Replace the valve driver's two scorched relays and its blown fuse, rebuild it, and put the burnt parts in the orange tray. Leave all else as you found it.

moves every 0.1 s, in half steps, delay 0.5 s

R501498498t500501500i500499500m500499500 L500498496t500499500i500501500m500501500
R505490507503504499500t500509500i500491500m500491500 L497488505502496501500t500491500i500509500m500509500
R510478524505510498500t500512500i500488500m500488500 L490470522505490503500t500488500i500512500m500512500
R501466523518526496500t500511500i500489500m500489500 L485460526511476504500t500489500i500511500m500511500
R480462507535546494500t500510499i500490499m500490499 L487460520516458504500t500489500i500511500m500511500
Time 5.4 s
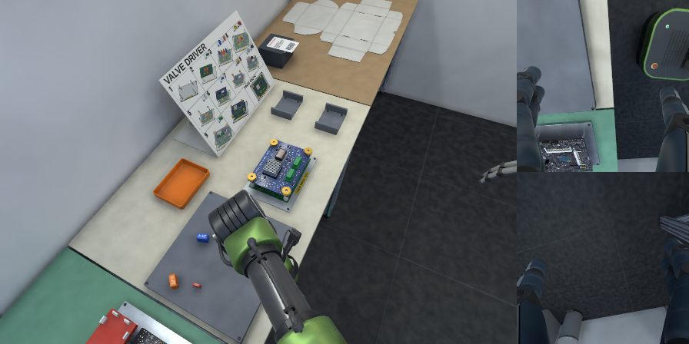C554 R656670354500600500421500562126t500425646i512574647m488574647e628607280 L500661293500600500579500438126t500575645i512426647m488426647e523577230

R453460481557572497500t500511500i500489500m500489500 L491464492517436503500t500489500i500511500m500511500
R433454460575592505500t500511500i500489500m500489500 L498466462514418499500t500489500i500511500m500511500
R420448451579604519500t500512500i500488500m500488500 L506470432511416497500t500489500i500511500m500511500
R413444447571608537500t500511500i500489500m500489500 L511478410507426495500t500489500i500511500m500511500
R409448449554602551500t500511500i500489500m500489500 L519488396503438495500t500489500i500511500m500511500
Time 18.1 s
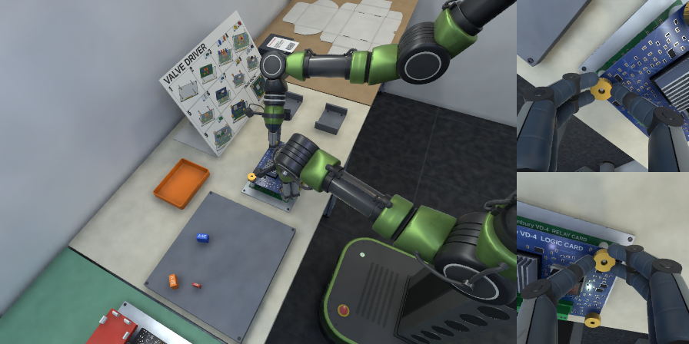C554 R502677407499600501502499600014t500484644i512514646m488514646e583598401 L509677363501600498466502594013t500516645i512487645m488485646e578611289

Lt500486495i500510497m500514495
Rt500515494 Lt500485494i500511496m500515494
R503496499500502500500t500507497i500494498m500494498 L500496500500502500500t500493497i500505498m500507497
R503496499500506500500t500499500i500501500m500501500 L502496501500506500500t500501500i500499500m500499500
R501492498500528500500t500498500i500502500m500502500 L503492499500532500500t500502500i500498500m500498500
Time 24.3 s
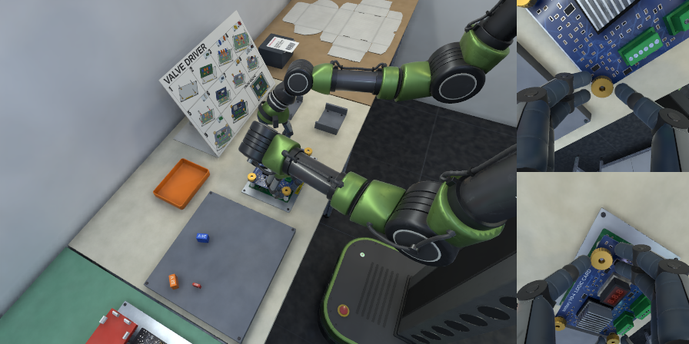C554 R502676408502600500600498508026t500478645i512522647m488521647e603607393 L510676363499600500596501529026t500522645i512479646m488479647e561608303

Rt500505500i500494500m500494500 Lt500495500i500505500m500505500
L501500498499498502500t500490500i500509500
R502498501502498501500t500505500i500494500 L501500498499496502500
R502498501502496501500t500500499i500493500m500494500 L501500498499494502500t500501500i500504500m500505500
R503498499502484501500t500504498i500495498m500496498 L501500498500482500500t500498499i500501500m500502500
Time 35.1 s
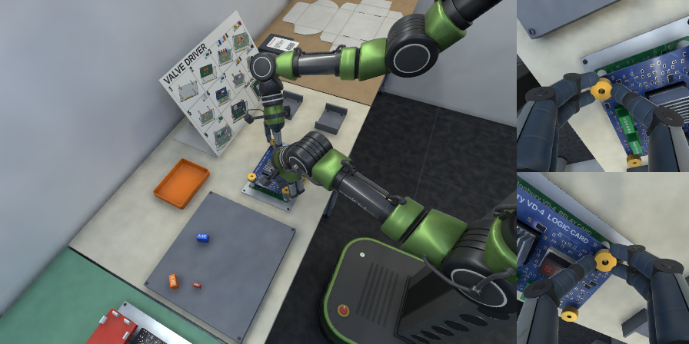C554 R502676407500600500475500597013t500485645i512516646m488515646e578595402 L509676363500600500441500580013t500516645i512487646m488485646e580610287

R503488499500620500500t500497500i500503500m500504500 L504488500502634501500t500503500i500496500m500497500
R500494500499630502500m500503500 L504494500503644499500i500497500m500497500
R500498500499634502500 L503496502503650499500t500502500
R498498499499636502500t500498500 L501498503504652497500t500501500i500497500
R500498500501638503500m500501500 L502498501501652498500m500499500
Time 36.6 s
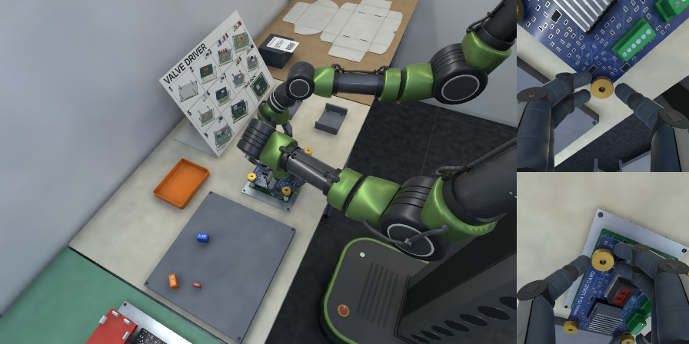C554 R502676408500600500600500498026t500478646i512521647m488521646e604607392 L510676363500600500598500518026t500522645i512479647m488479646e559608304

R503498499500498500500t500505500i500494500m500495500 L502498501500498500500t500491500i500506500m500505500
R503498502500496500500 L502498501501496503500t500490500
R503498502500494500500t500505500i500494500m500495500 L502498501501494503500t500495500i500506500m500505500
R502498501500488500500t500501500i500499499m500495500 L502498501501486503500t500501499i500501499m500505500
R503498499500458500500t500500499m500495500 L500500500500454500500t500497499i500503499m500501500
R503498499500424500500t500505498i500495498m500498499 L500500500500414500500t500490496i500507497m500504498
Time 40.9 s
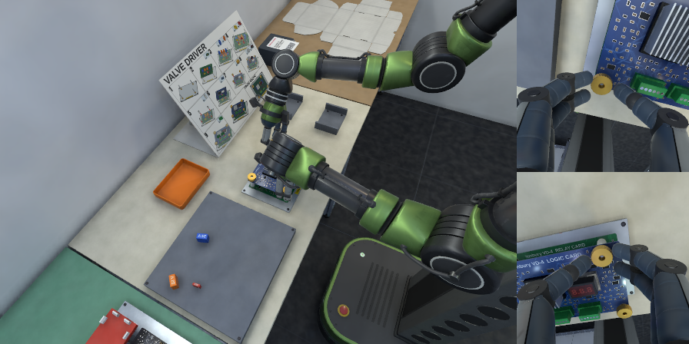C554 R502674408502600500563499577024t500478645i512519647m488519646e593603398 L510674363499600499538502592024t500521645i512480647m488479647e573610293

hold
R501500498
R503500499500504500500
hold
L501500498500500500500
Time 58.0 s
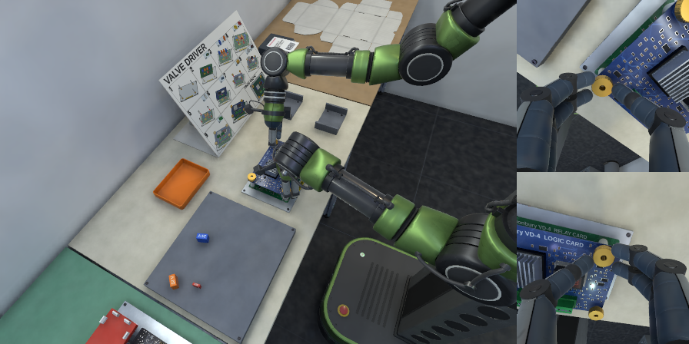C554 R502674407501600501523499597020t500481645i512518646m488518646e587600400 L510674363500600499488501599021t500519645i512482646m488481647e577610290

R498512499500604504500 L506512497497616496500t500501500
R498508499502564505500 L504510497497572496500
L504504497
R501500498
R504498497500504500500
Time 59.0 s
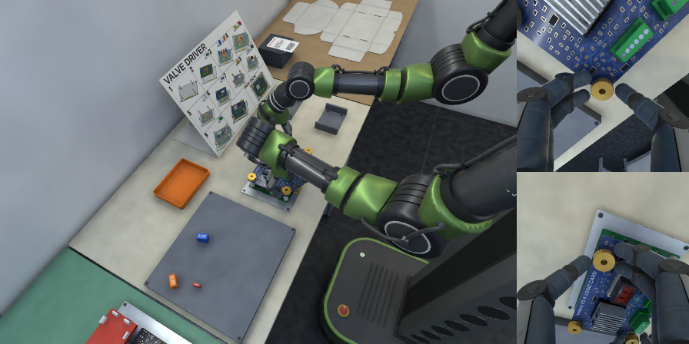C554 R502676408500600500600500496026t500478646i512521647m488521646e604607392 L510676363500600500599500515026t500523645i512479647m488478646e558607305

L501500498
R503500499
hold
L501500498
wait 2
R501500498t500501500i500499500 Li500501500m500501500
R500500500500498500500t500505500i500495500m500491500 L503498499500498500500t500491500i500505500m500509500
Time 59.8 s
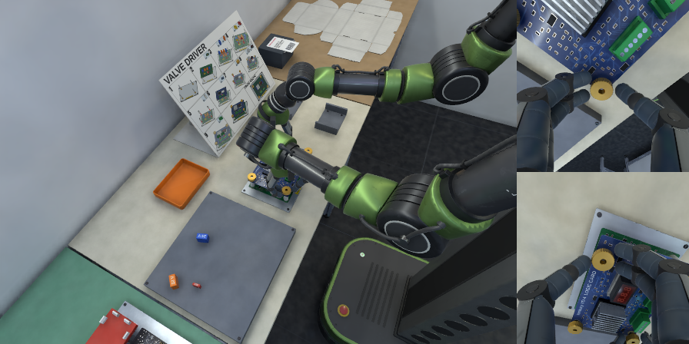C554 R502676407501600500600499495026t500478646i512521647m488521646e604607392 L510676363500600499599500515027t500523645i512479647m488478646e558607305

R498500499501496503500m500490500 L503496499502496501500t500490500m500510500
R498498499501494503500t500505500i500495500m500495500 L503496499502494501500t500495500i500505500m500505500
R500498500500488500500t500499500i500495500 L500496500502486501500t500502500i500505500m500501500
R501498498500458500500t500504499i500498499m500496499 L500498500500454500500t500495498i500503499m500504498
R503500499500422500500t500510496i500493497m500491497 L500498500500414500500t500488496i500506498m500509497
R501498498500392500500t500514494i500491496m500489496 L502500501500380500500t500484494i500507497m500511496
R501498498499374502500i500491497 L502498501500362500500t500484494i500507497m500512496
R501496498499366502500t500514494i500491497m500490496 L500498500502354501500t500484494i500508497m500512496
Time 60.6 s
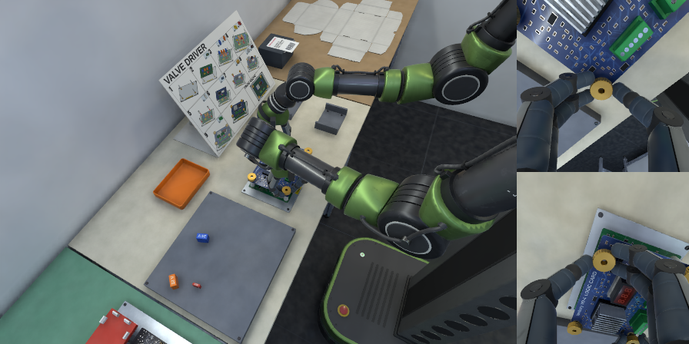C554 R502676407500600500600500497018t500481646i512517647m488516647e604607392 L510676363500600500599500516018t500518646i512483647m488484647e559607305

R501496498497364501500t500516494i500490497m500489496 L500498500502350501500t500483493i500509496m500513495
R501496498497362501500t500516493i500489496m500488495 L500498500502348501500t500482493i500510496m500514495
R501496498497362501500 L500498500502348501500
R503496499497368501500 L498498499503356502500
R503496499497376501500 L500498500503364504500
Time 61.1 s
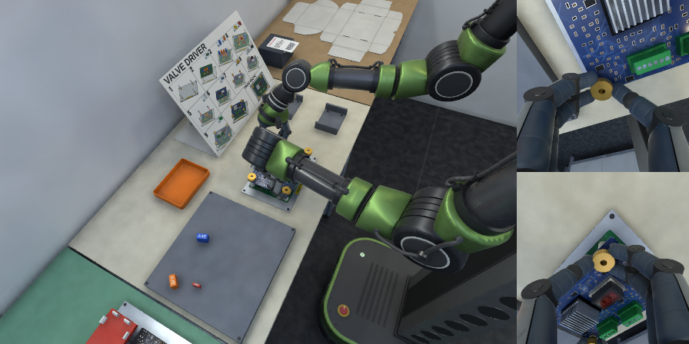C554 R502676407501600501589499545014t500483645i512515646m488513646e600606394 L510676363500600499576501566014t500517645i512486646m488485647e565609299

R503492499498402499500 L500494500503394504500
R501488498498438499500 L500488500503434504500
R501486498 L500486500
Lt500486494i500509497m500513495
Lt500489496i500507498m500511496
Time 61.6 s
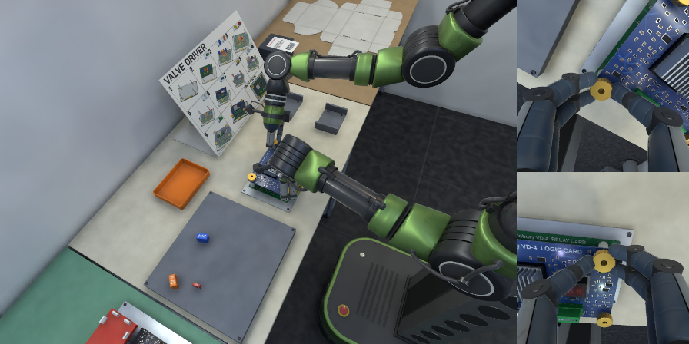C554 R502676407500600501518499598013t500484644i512515646m488513646e586600400 L510676363501600498484502599013t500516645i512486646m488485647e577611290

Li500508497
hold
hold
R501490498500504500500t500510496i500491496m500491496
R501490498500514500500t500503499i500498499m500497499
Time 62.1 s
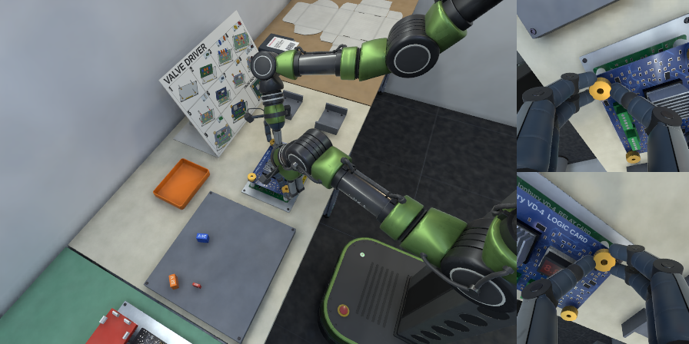C554 R502676407500600500475500597014t500484644i512515646m488513646e578595402 L509675363501600500441500581013t500515645i512485646m488485647e580611287

R501488498500542500500t500499500i500501500m500501500
R500488500500576500500t500498500i500502500m500502500
R501492498500608500500t500497500i500504500m500503500
R503498499500628500500t500497500i500504500m500502499
R503500499500640500500
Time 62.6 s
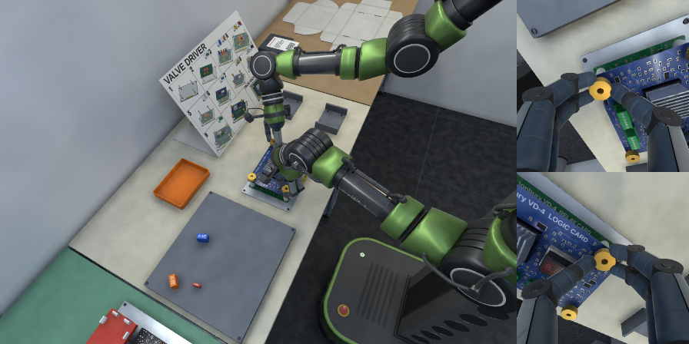C554 R502676407500600500475500597014t500484644i512515646m488514647e578595402 L509675363500600500441500580014t500516645i512485646m488484647e580610287

R503500499500644500500t500500499
R502498497499646502500t500499500i500501500m500503500
R501500498501644503500i500501500
R501506498500638504500t500498501
R499512497502622505500
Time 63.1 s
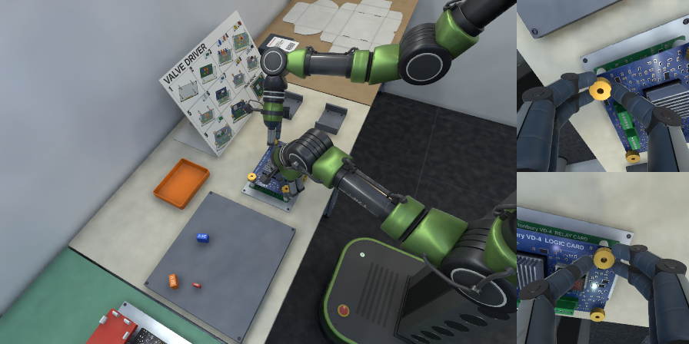C554 R502674407500600501525499597021t500481645i512519646m488518647e587600400 L509675363500600500441500580014t500516645i512485646m488484647e580610287

R499512497502586505500
hold
hold
Lt500489496m500512495
R503500499500502500500
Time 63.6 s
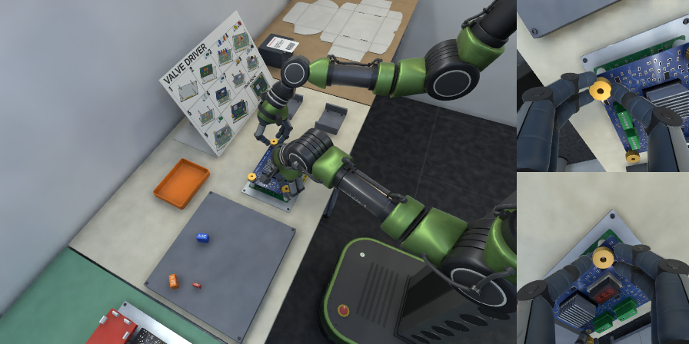C554 R502674408502600500594498533025t500479645i512521646m488521646e601606394 L509675363500600500441500580014t500516645i512485646m488484647e580610287

hold
hold
R502498501501498498500t500503500i500496500m500496500
R503498502t500509500i500495500m500495500
R504498500499496497500
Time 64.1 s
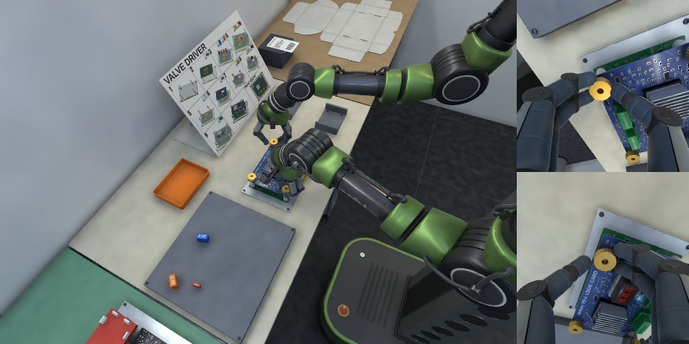C554 R501676407499600500600501496026t500478645i512521646m488521647e604607392 L509675363500600500441500580014t500516645i512485646m488484647e580610287

R503498499500488500500t500504500i500495500m500495500
R503500499500460500500t500501500i500499500m500499500
R505500498500426500500t500507497i500494498m500495498
R504500497500394500500t500514494i500490496m500491496
R504498497498372499500t500519491i500487495m500488495
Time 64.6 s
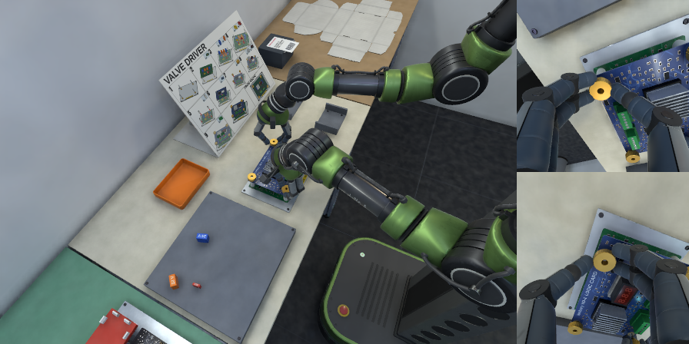C554 R502676408500600500600500496019t500482645i512518647m488518647e604607392 L509675363500600500441500580014t500516645i512485646m488485647e580610287

R504498497497360501500i500490496m500490496
R504498497497354501500t500518492
R504498497497352501500t500517493
R505496498497354501500
R505496498497362501500m500490497
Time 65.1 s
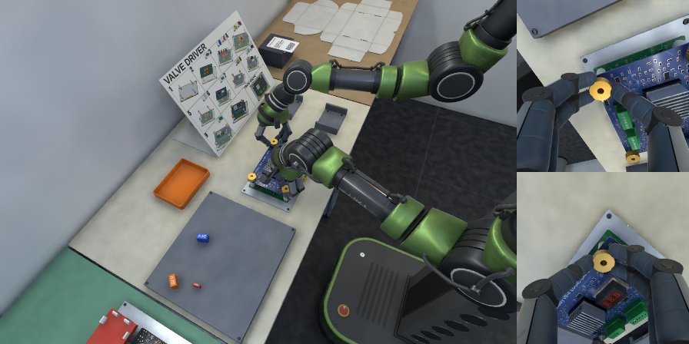C554 R502676408501600501593499535015t500483645i512514646m488514646e602607393 L509675363500600500441500580014t500516645i512485646m488485647e580610287

R505496498497376498500
R504492500497412498500
R504488500
R504488500i500489496m500488495
R504490500501492498500
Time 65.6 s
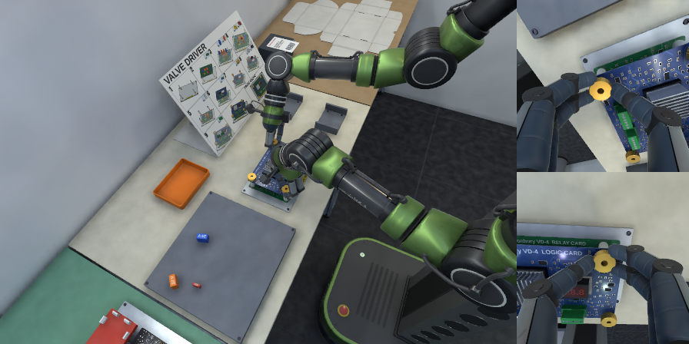C554 R502676407500600502523498597013t500484645i512514646m488514646e589601399 L509675363500600500441500580014t500516645i512485646m488485647e580610287

R503494499
hold
R503498499500500500500
hold
hold
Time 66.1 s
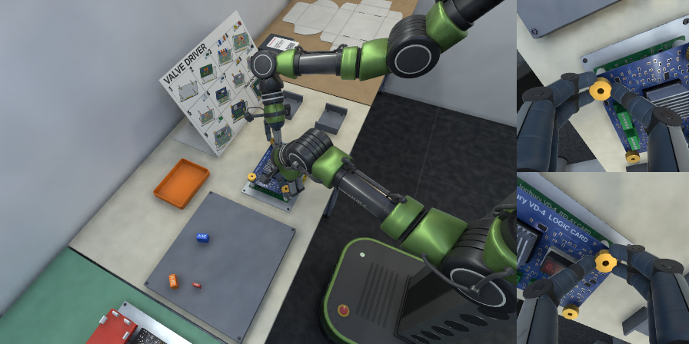C554 R502675407500600500476500597013t500485645i512515646m488516646e579595402 L509675363500600500441500580014t500516645i512485646m488485647e580610287

R503486499500520500500 L503490499500516500500
R503474499500538500500 L503482499500534500500
R501468498500552500500 L503476499500556500500
R501468498500554500500 L503472499502568501500
R501478498500540500500 L502476501502566501500
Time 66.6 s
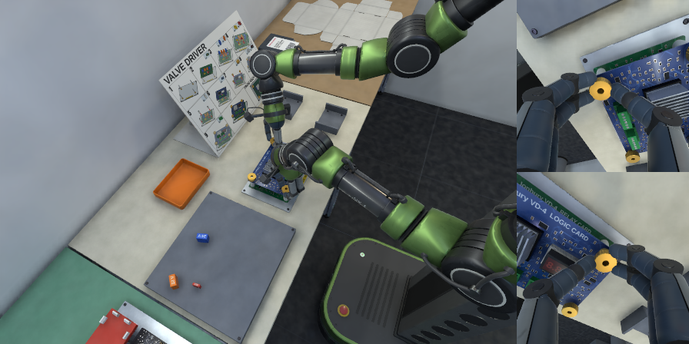C554 R502675407500600500475500597013t500485645i512515646m488515646e578595402 L509675363500600500441500580014t500516645i512485646m488485647e580610287

R501486498499524502500 L502480501502556501500
L502488501500538500500
hold
hold
hold
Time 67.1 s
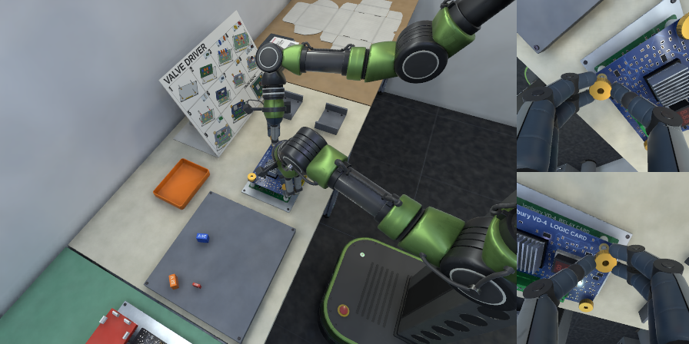C554 R502670407500600500501500600013t500485645i512515646m488516646e583598401 L510671363500600500466500594014t500516645i512485646m488485647e579610288

R503498499
hold
R505498498 L506498501500504500500
R524498498500506500500 L526498507500522500500
R547498494501512498500 L550498517500546500500
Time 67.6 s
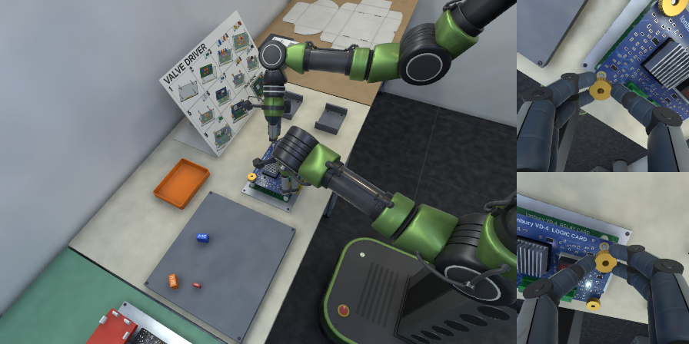C554 R502669407500600500508500600013t500485645i512515646m488516646e586600400 L510669363500600500486500599014t500516645i512485646m488485647e578611289

R578500488501520498500 L582498525500570500500
R597498486500526500500 L599502532502586501500
R612498485500528500500 L594522529503582499500m500513495
R616498485500530500500 L576546524501566498500t500487495i500510496m500514494
R617500483500530500500 L547572515501542498500t500485494i500511496m500516494
R615500482500530500500 L523584508m500516493
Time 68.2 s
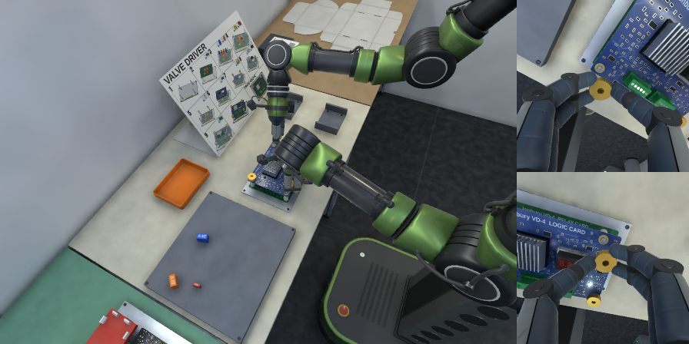C554 R506669407500600500512500599013t500485645i512515646m488516646e589601399 L514669365500600500500500600014t500516645i512485646m488485647e578611289

R613504483500530500500 L508578502
R607510484500528500500 L503564499
R585534488500522500500 L504548497
R559556489501516498500 L502534497
R531576494 L501520498
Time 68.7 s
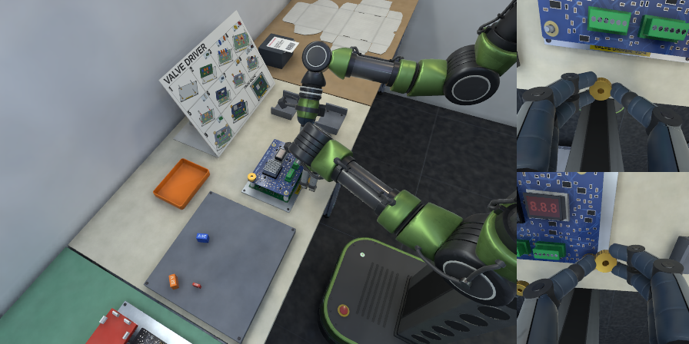C554 R528669404500600500530500595013t500485645i512515646m488516646e612609393 L529677370500600500544500590013t500516645i512485646m488485647e578611289

R513582498 L500510500
R505572498
R503556499
R501540498
R501528498
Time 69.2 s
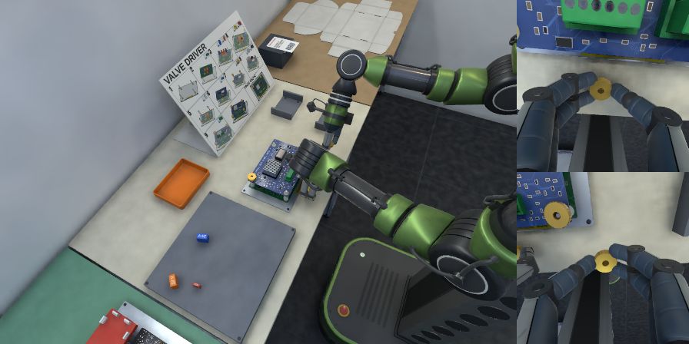C554 R545675402500600500545500589013t500485645i512515646m488516646e632610386 L529688370500600500546500589013t500516645i512485646m488485646e576610291

R501516498
R501508498
hold
Rt500515494m500486495
hold
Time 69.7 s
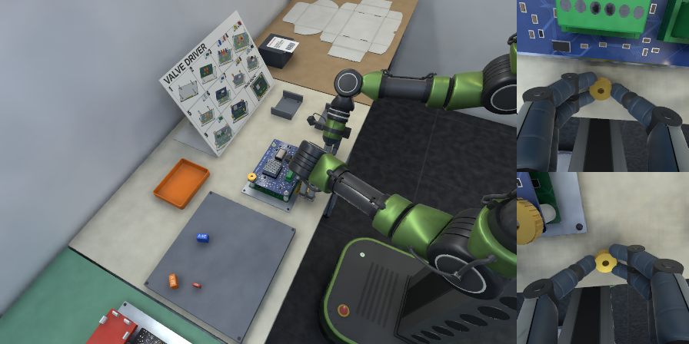C554 R545688402501600500546499589013t500485645i512515646m488516646e631610386 L529689370500600500546500589013t500516645i512485646m488485646e576610291

hold
Rt500508497i500494498m500493497 Lt500492497i500506498m500508497
Rt500501500i500499500m500499500 Lt500499500i500501500m500501500
Rt500498500i500502500m500502500 Lt500502500i500498500m500499500
Rt500497500i500503500m500503500 Lt500503500i500497500m500498500
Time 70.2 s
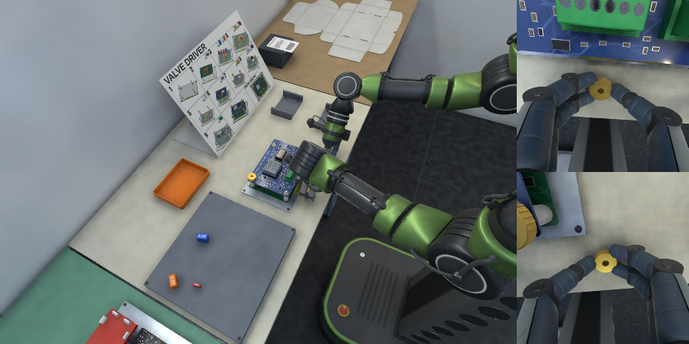C554 R545689401501600501546499589013t500485645i512515646m488515646e631610386 L529689370500600500546500589013t500516645i512485646m488485646e576610291

Rt500497500i500504500m500504500 Lt500504500i500496500m500497500
Rt500495500i500505500m500505500 Lt500506500i500494500m500494500
Rt500495500 Lt500506500m500494500
Rt500494500 Lt500505500i500497500m500496500
Lt500502500
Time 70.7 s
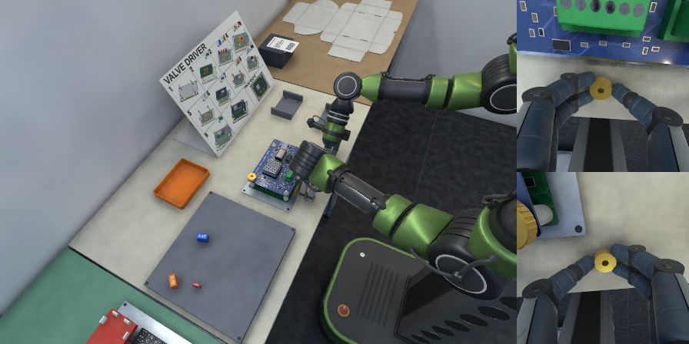C554 R545689401501600501546499589017t500483645i512517646m488517647e631610386 L529689370500600500546500589017t500518646i512483646m488483647e576610291

Rt500499500 Lt500499500
R503486499 L501486498t500499500
R503462499m500499500 L501462498
R503436499t500504499i500497499m500496499 L501436498
R501414498t500500501i500501500m500501500 L501412498
